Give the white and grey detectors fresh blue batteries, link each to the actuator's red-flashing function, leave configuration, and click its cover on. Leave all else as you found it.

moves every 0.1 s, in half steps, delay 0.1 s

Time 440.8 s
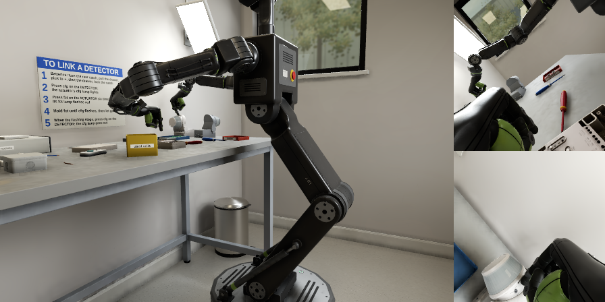C507 R425497722507598519407500538000t521544581i517547624m506543574r490540566l478538560e519458691 L425513591530586542450552430000t521456580i518453624m506456574r490459566l478461560e437472495

R497454503
R500470500i500501500
Ri500502501
hold
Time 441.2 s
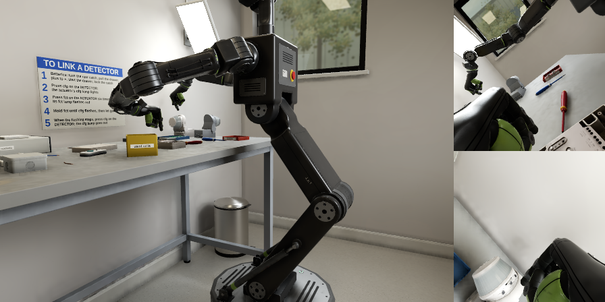C507 R424490723508598519407500538000t521544581i518546624m506543574r490540566l478538560e517454690 L425513591530586542450552430000t521456580i518453624m506456574r490459566l478461560e437472495

Ri500502501
hold
hold
R504470499 L501474499499498501500
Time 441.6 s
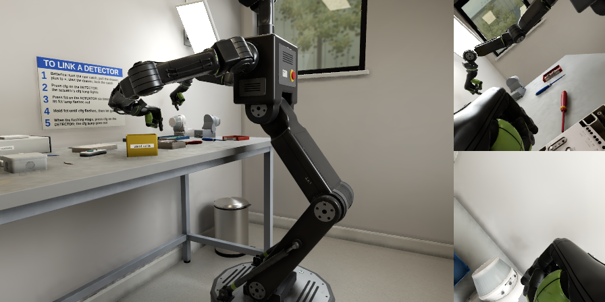C507 R424490723508598519407500538000t521544581i518548625m506543574r490540566l478538560e517454690 L425513591530586542450552430000t521456580i518453624m506456574r490459566l478461560e437472495

R511444497 L496452496496494501500
R540434487497498503500e534472521 L481454485486480505500e497486494
R574442476494498503500 L468468475473466509500e505452468
R601454470491496503500 L461482471466456511500
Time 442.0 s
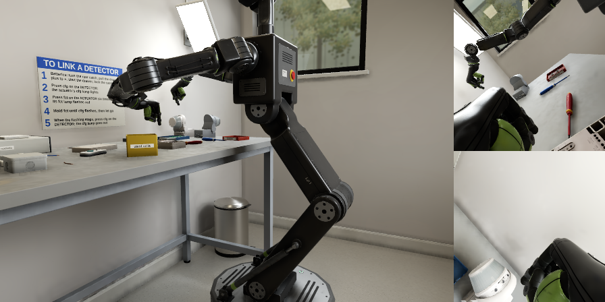C507 R430479721507598518407500537000t521544581i518548625m506543574r490540566l478538560e525450695 L422505589524590537456544421000t521456580i518453624m506456574r490459566l478461560e438465490

R618470464489496503500 L457490469464452512500
R625474463489496503500e617502535 L451496469464452512500
R624476462489496503500e618494525 L447498468467450509500
R622476460489496503500 L446498466473448507500
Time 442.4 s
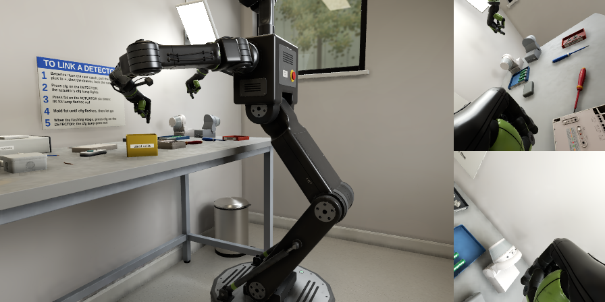C507 R455473712503599512406499534000t521544581i518548625m506543574r490540566l478538560e551450702 L410504582505598517486517402000t521456580i518453624m506456574r490459566l478461560e440456485

R622476460487496501500 L444498462479446504500
R622476460487496501500 L440500458487442501500
R617476463489496503500 L437500458493440501500
R591482471 L436500456496440501500
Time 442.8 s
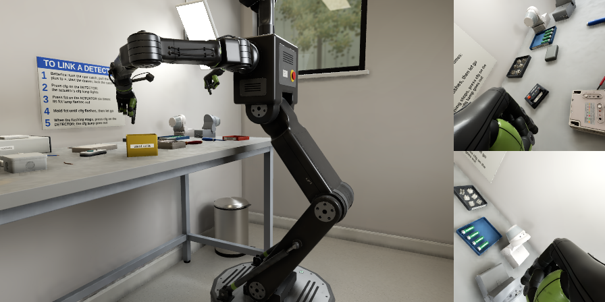C507 R478468705501600505405499532000t521544581i518548625m506543574r490540566l478538560e570450702 L399505574500600504522504403000t521456580i518453624m506456574r490459566l478461560e441453483

R561488480494498500500 L436500456497438500500
R530494488 L432502455499438499500e499492501
L433500456499438499500e496488504
R501498499 L433498456499438499500
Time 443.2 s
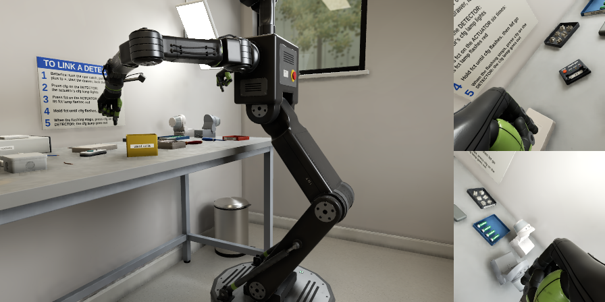C507 R492466699500600501405499531000t521544581i518548625m506543574r490540566l478538560e584448699 L382505563499600502568502427000t521456580i518453624m506456574r490459566l478461560e441451482

L436500456499440499500
L447498462500448500500
L460498469499458501500
L478498483497476500500
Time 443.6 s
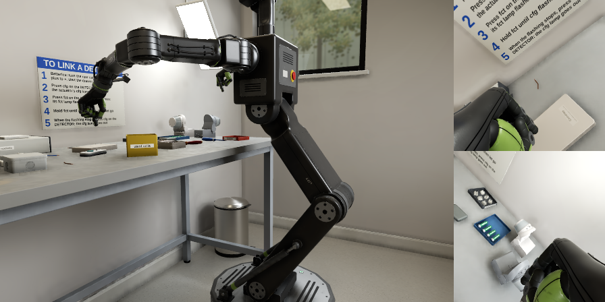C507 R492466700500600501405500531000t521544581i518548625m506543574r490540566l478538560e584448699 L368505555500600501592501462000t521456580i518453624m506456574r490459566l478461560e439451485

hold
hold
hold
hold
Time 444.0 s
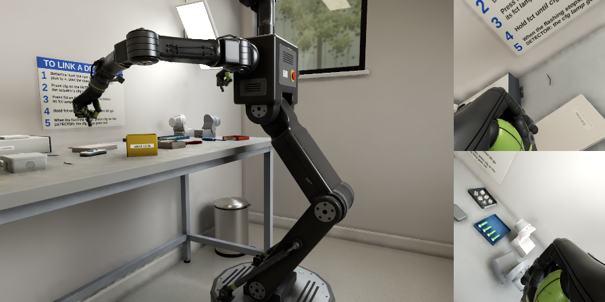C507 R492466700500600500405500531000t521544581i518548625m506543574r490540566l478538560e584448699 L366505554500600500595500468000t521456580i518453624m506456574r490459566l478461560e439451486

Li499499500
Lt500500508i499491502m500500504r500501501
Lt498508529i499478504m499499520r500502513l500502505
Lt496532543i499455503m498478542r499492537l500500526
Lt495551533i503451499m498445544r497455553l497475546
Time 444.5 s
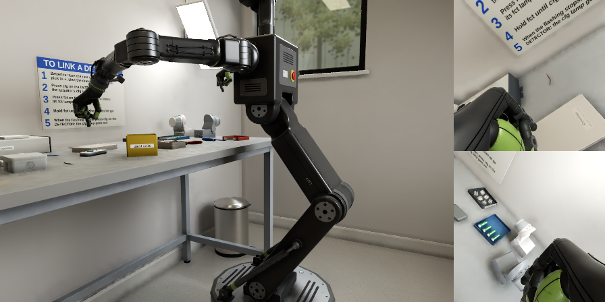C507 R492466700500600500405500531000t521544581i518548625m506543574r490540566l478538560e584448699 L366505554500600500595500468000t520459600i517441627m505457588r490462575l478463563e439451486

Lt497545514i502467497m499447528r498439540l493439537
Lt498528500i504481496m500465508r499449516l494438515
Lm500483500r500471500l498463497
Lr500487498l501488495
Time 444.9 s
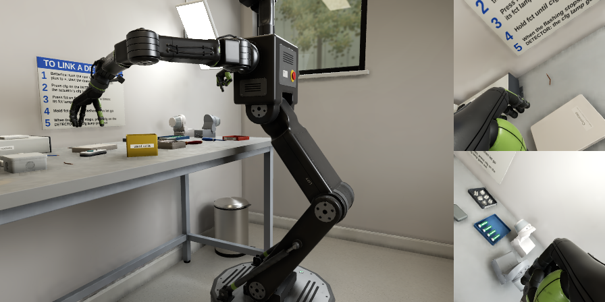C507 R492466700500600500405500531000t521544581i518548625m506543574r490540566l478538560e584448699 L366505554500600500595500468096t515511623i520398625m504399626r488399623l472401605e439451486

Ll500494497
Lr500498499l500496498
L501500501m500499500
L504518513
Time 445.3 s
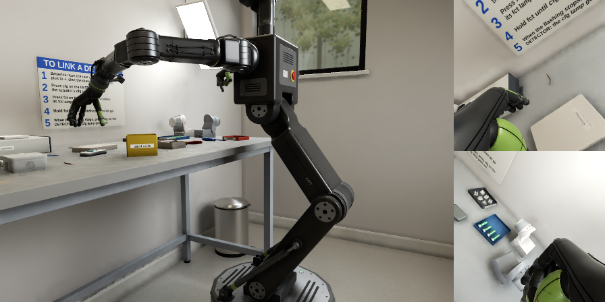C507 R492466700500600500405500531000t521544581i518548625m506543574r490540566l478538560e584448699 L366505554500600500595500468096t515512623i521396625m504394625r488393622l472396602e439451486

L508538526
L509554533500502500500
L509560536
L508556526
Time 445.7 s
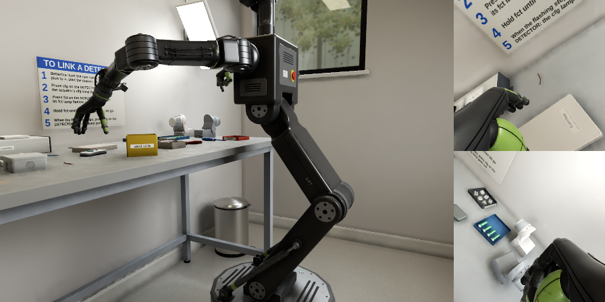C507 R492466700500600500405500531000t521544581i518548625m506543574r490540566l478538560e584448699 L368517561500600500594500467096t515512623i521396625m504394625r488393621l472396602e436455491

L504548513e494512514
Re500498500 L503542503
L501536499
L501520499
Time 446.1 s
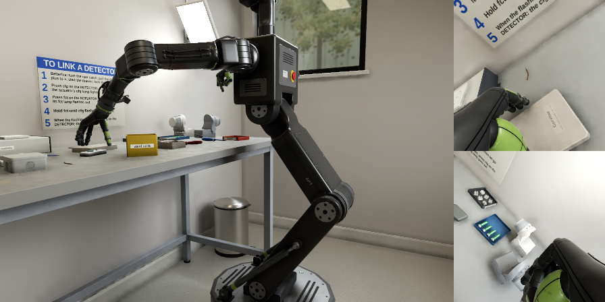C507 R492465700500600500405500531000t521544581i518548625m506543574r490540566l478538560e584449699 L368526562500600500595500467096t515512623i521396625m504394625r488393621l472396602e435457493

L501508499
hold
Lt500496501i500505501m500505500r500506500l500503502
Li500505501
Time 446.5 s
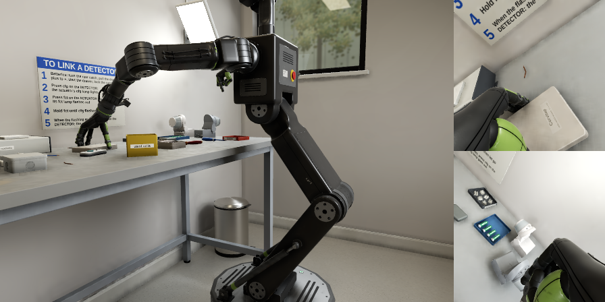C507 R492466700500600500405500531000t521544581i518548625m506543574r490540566l478538560e584448699 L368528563500600500594500467096t515511623i521397625m504395625r488395621l472397603e435458494

Lt500493501i500502500r500505500l500503502
Li500494499m500505500r500505500l500503502
Lt500499501r500506500l500504502
Lm500505500r500506500
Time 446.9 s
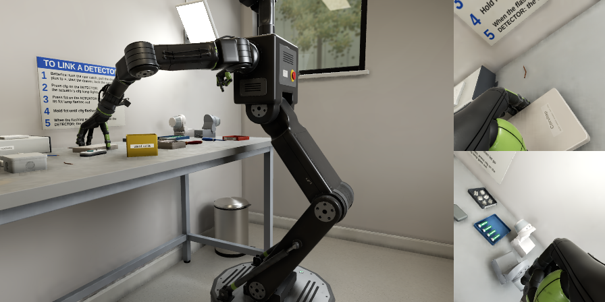C507 R492466700500600500405500531000t521544581i518548625m506543574r490540566l478538560e584448699 L368528562500600500594500467091t515506624i521399626m504401625r488401621l472401605e435458494

Lm500505500r500501500l500503501
Lm500505500l500503501
Lm500500499l500501501
Lt500486503i500510503m500502500r500502500l500501501
Lt501471503i500517503m500506500r500504501
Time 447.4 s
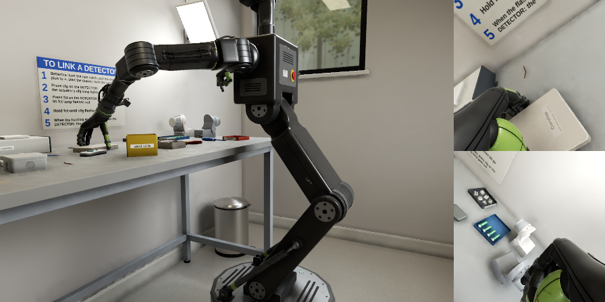C507 R492466700500600500405500531000t521544581i518548625m506543574r490540566l478538560e584448699 L368528562500600500595500467093t515509624i521396625m504405625r488403621l472405607e435458494

Lt501462501i500521503m500511500r500506501
Lm500513500r500507501
Lm501514500
hold
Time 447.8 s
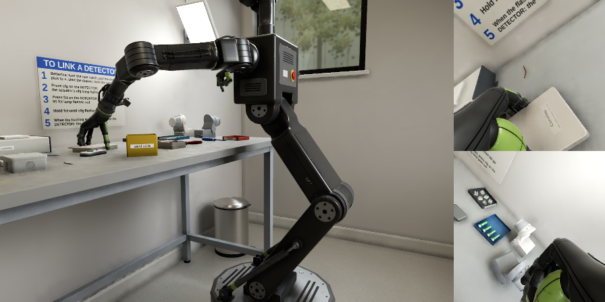C507 R492466700500600500405500531000t521544581i518548625m506543574r490540566l478538560e584448699 L368528562500600500594500467084t516502626i521403626m504404625r487404622l472406607e435458494

hold
L501474499t499467500
L506450500501504501500
L521444510501520501500
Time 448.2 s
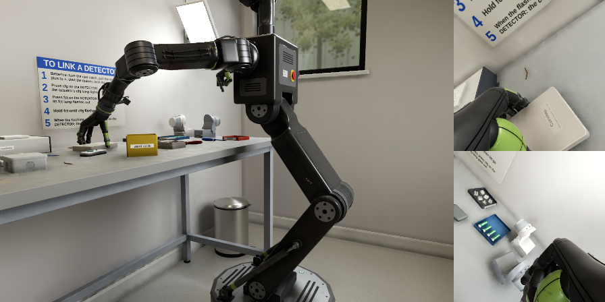C507 R492466700500600500405500531000t521544581i518548625m506543574r490540566l478538560e584448699 L368523563499600500594501466084t516503625i521403626m504404625r487404622l472406607e435456492

L541454519500538500500
L553468527500552500500t498467500r501506500
L560480531501560499500
L562484532501562499500
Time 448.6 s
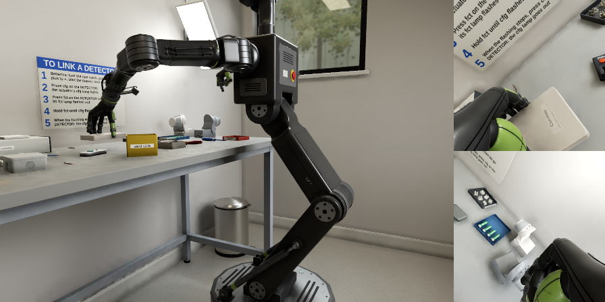C507 R492466700500600500405500531000t521544581i518548625m506543574r490540566l478538560e584448699 L379516568500600500576500435084t516503625i521403626m504404625r488404622l472406607e438454488

L562484532500562500500
L562486532500562500500
L562488532500562500500
L562486532500562500500
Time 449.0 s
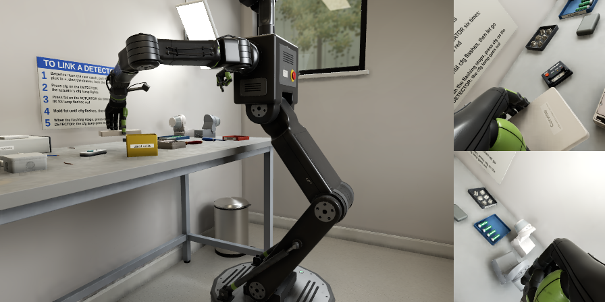C507 R492466700500600500405500531000t521544581i518548625m506543574r490540566l478538560e584448699 L393513575499600500537500407084t515503625i521403626m504404625r488404621l472406607e438454487

L562486532500562500500
L562486532500562500500e487502524
L562486532500564500500t497467501r500507501e484498529
L562486532500562500500
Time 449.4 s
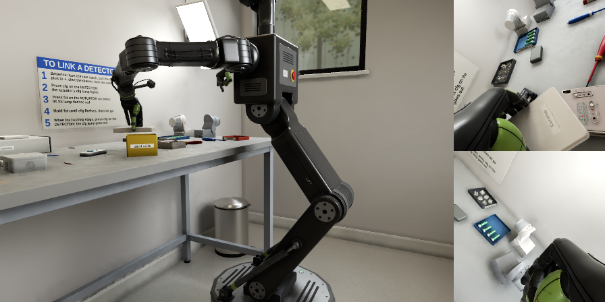C507 R492466700500600500405500531000t521544581i518548625m506543574r490540566l478538560e584448699 L405510582499600500496500400084t515503625i521404626m504404625r488404621l472406607e437455490

L560486531500560500500
L552486525500552500500
L541490519499540499500
L522496509500522497500t500467501i499514502r501506500
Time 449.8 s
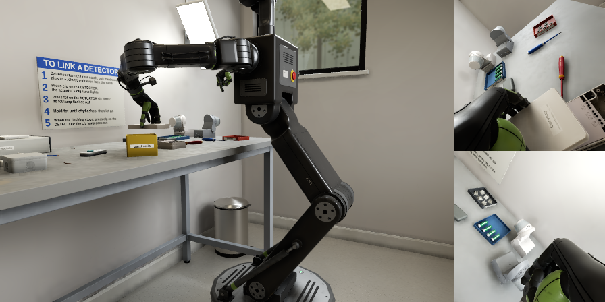C507 R492466700500600500405500531000t521544581i518548625m506543574r490540566l478538560e584448699 L418508589499600500452500412085t514503625i521404627m504404625r488404622l472406607e432456499

L507498502501508499500
hold
hold
hold
Lt501467501r500507501
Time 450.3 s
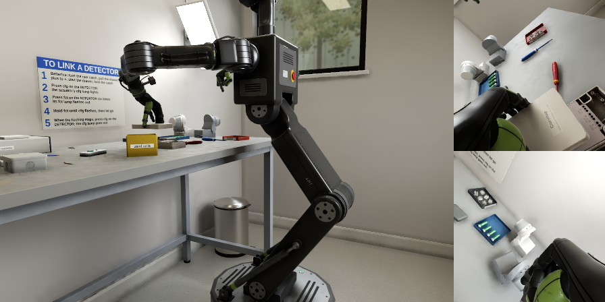C507 R492466700500600500405500531000t521544581i518548625m506543574r490540566l478538560e584448699 L419508589500600500449500414085t514503625i521404627m504404625r488404621l472406607e432456500

hold
hold
L519506488499500501500
L537516478496500501500
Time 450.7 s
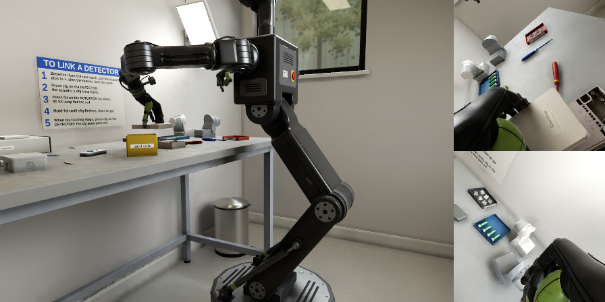C507 R492466700500600500405500531000t521544581i518548625m506543574r490540566l478538560e584448699 L419508589500600500449500414085t515503625i521404627m504404625r488404622l472406607e432456500

L552522470494500500500
L557524467494500500500e515496466
L551528473493498498500
L539530480492498500500
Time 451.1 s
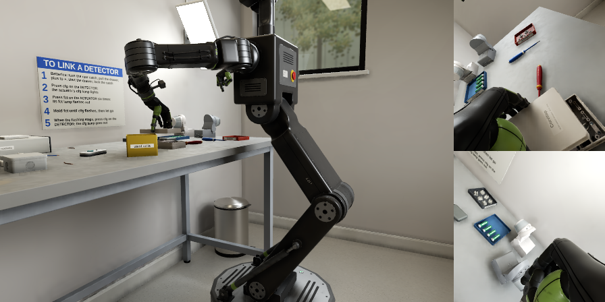C507 R492466700500600500405500531000t521544581i518548625m506543574r490540566l478538560e584448699 L431514582500600495450496414085t515503625i521404627m504404625r488404622l472406607e435456493

L521530488492500500500
L507524496
L501518499
L500514500
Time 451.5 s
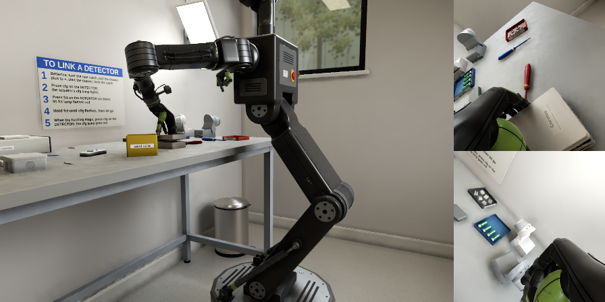C507 R492466700500600500405500531000t521544581i518548625m506543574r490540566l478538560e584448699 L434520580500600491450492414085t515503625i521404627m504404625r488404622l472406607e435457493

L501508499
hold
L503502492
L505502487
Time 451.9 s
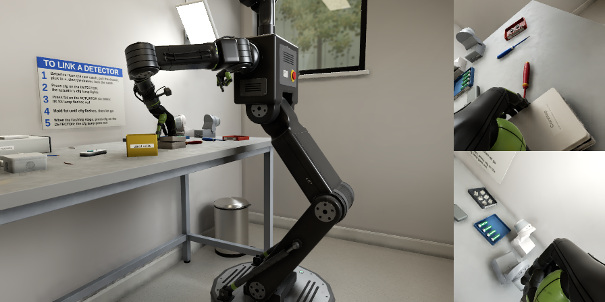C507 R492466700500600500405500531000t521544581i518548625m506543574r490540566l478538560e584448699 L433521581499600491450492414085t515503625i521404627m504404625r488404622l472406607e435458493

L505502485
L505502485
L503500489
hold
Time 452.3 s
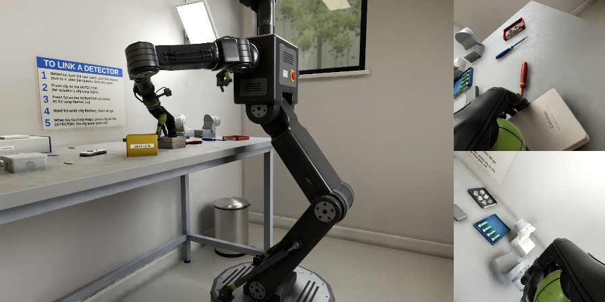C507 R492466700500600500405500531000t521544581i518548625m506543574r490540566l478538560e584448699 L434522579499600492450493414085t513503625i520403627m504404626r487403622l472406607e436458491

L503502492503500500500
R502496496500500500500 L502506490507500502500
L502508490508500500500
L502508490508500500500t503468501
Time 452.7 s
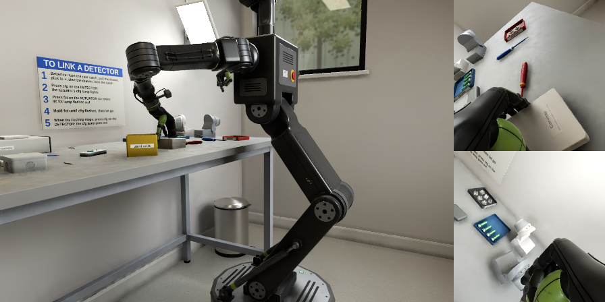C507 R492466700500600500405500531000t521544581i518548625m506543574r490540566l478538560e584448699 L434523578499600497450497414085t513503625i520403627m504404626r487403622l472406607e438459489

L502506493506500500500
L502506496
L501506499
L501506499
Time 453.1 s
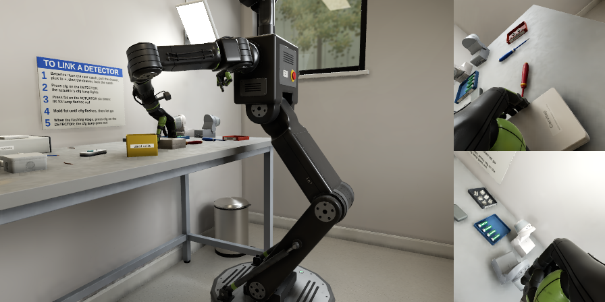C507 R492466700500600500405500531000t521544581i518548625m506543574r490540566l478538560e584448699 L434523579499600500449499414085t514503625i520403627m504404626r487404622l472406607e438460488

L501506499
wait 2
L503512497t502461499i500519501m500515499
L503518497t502459499
L502522496t503458499m500515500r500508501
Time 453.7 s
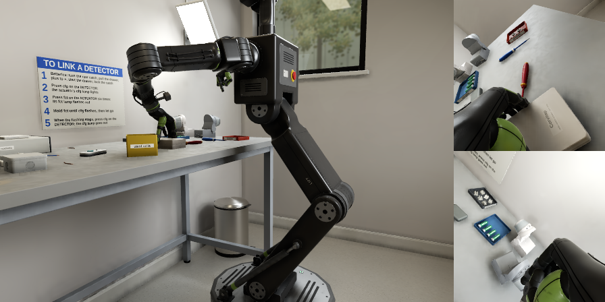C507 R492466700500600500405500531000t521544581i518548625m506543574r490540566l478538560e584448699 L434524579499600500449499414084t515504625i521405627m504405625r488404622l472406607e438460488

L502526496t502455498i499520501m500512499r500506500
L502532496
L502534496m500512500
hold
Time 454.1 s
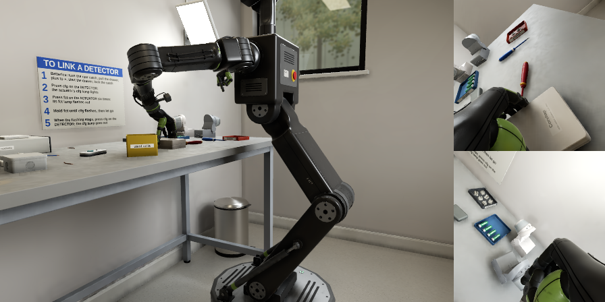C507 R492465699500600500405500531000t521544581i518548625m506543574r490540566l478538560e584448699 L434525579498600501449500414084t515504625i521405626m504405624r488404621l472406607e438461489

L502528496
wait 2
L503518497
L501508499
L501500499
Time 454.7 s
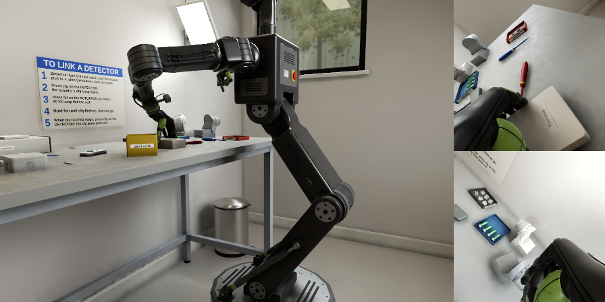C507 R492466700500600500405500531000t521544581i518548625m506543574r490540566l478538560e584448699 L434525579499600501449500414084t515503625i520404626m504404625r488404621l472406607e438461489

L501492499
L500492500
L500492500
hold
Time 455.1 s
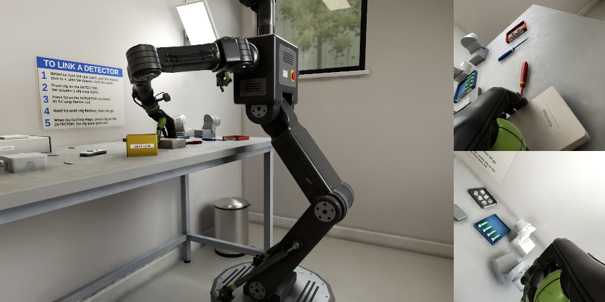C507 R492466700500600500405500531000t521544581i518548625m506543574r490540566l478538560e584448699 L434525579500600499449499414084t515502625i521404626m504404625r488404621l472406607e438461489

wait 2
L501496499t500478502i500511502m500507500r500504501
L501500499t500499500i500501500m500501500r500500501
L500500497t500502500i500498500m500498500r500498500l500498499
L500496497t500503500i500497500m500496500r500496500l500496498
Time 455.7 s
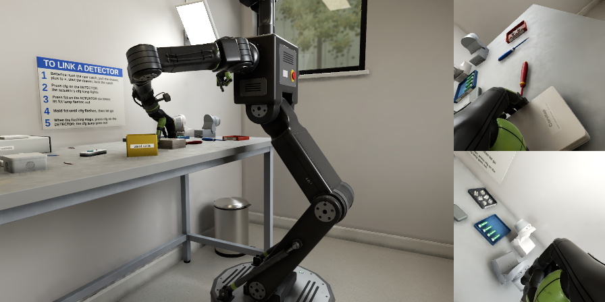C507 R492466700500600500405500531000t521544581i518548625m506543574r490540566l478538560e584448699 L434525579499600500449499414087t515504625i521402626m504403625r488403622l472406607e438461489

L500476497t500505499i500495499m500490500r500490499l500490495e499486499
L501450499t500506498i500495498r500491500e499474496
L507432496i500496499m500495500r500495500
L514422492
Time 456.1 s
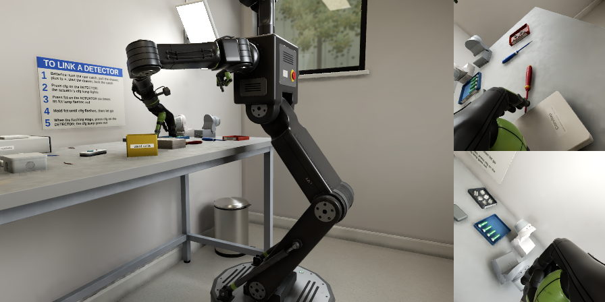C507 R492466700500600500405500531000t521544581i518548625m506543574r490540566l478538560e584448699 L434515578499600499450499414096t515511623i521398625m504393625r488392621l472396603e438456487

L529416484m500501500
L542416477
L551418473
L553424471
